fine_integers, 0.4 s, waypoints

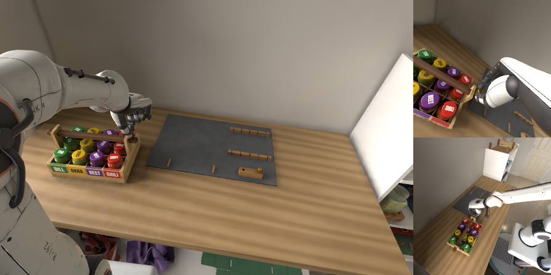R 576 76 175, 5 0 -100, 100 2 6, 2, tips 22 50 176, 23 82 178, 9 65 89, -14 61 79, -31 59 72. Base. Camera -43 -206 743, 74 2 -67, 9 -99 7
57607,7593,17543,21742,22152,633,161,2177,5033,17634,2308,8193,17831,930,6455,8900,-1398,6098,7935,-3102,5948,7226,0,0,0

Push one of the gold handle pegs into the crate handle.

57617,7561,15812,21818,22161,532,0,2333,6224,17264,2481,6977,17443,925,6450,8879,-1415,6132,7882,-3029,5897,7282,65,59,0
